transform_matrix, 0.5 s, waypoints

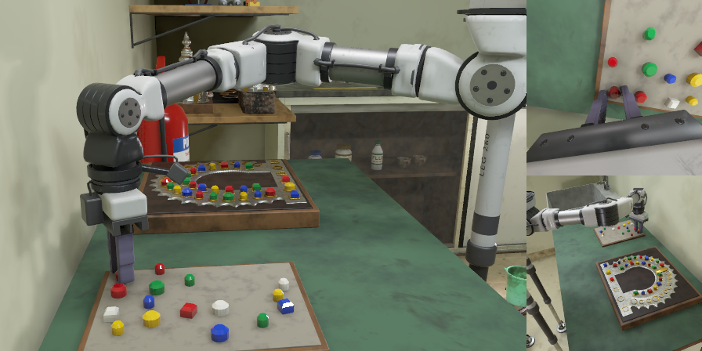R 813 49 30, 0 -1 -100, -36 93 -1, 27. Base. Camera 743 753 364, -17 -94 -28, -98 18 1
matrix: -0.934 -0.358 0.004 0.813 -0.358 0.934 -0.006 0.049 -0.001 -0.007 -1.000 0.030; gripper: 0.027
base: 0.000 0.000 0.000

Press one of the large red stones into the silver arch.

matrix: -0.938 -0.346 0.005 0.813 -0.346 0.938 -0.003 0.049 -0.004 -0.004 -1.000 0.031; gripper: 0.000
